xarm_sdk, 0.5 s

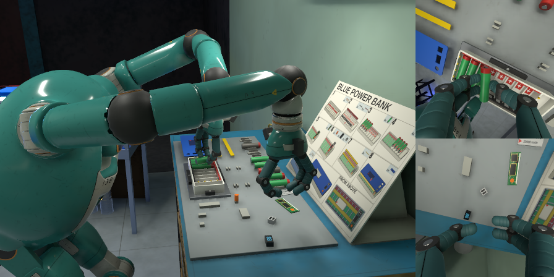R 615 -293 100, 2 -2 -100, 87 49 1, 22, tips 0 -21 130, 12 19 131, -12 19 131. L 427 4 69, -14 19 -97, 53 -81 -23, 13, tips 0 16 145, 12 -14 146, -12 -14 146. Base. Camera 512 -1047 481, -7 94 -32, 100 7 -2
right.set_servo_cartesian([614.9, -293.1, 100.4, 179.5, 1.4, 119.4])
right.set_gripper_position(151)
right.move_thumb(0.0, -20.5, 129.7)
right.move_index(11.5, 19.1, 130.8)
right.move_middle(-11.5, 19.0, 131.0)
left.set_servo_cartesian([426.5, 4.1, 68.6, -166.4, 0.7, 33.3])
left.set_gripper_position(87)
left.move_thumb(0.0, 15.7, 145.2)
left.move_index(11.5, -14.2, 146.3)
left.move_middle(-11.5, -14.3, 146.2)
base.move(0.0, 0.0, 0.0)

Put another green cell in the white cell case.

right.set_servo_cartesian([614.8, -293.0, 100.3, 179.5, 1.4, 119.4])
right.set_gripper_position(152)
right.move_thumb(0.0, -20.4, 129.7)
right.move_index(11.5, 19.7, 130.7)
right.move_middle(-11.5, 19.7, 130.9)
left.set_servo_cartesian([419.0, -3.0, 52.5, -164.6, 0.7, 11.8])
left.set_gripper_position(0)
left.move_thumb(0.0, 5.9, 141.1)
left.move_index(11.5, -6.6, 143.5)
left.move_middle(-11.5, -6.5, 143.2)
base.move(-0.1, 0.2, 0.0)
